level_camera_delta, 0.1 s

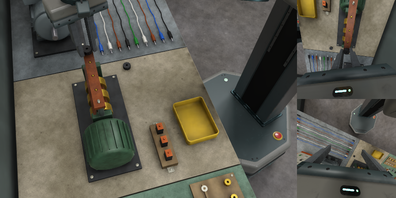R 59 364 834, 0 100 0, 52 0 -85, 128. L -150 571 512, 0 100 0, -85 0 -53, 25. Camera 763, 1 85 53, 100 -2 0

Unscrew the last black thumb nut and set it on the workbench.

R501500501500500500500 L501497501500500500475
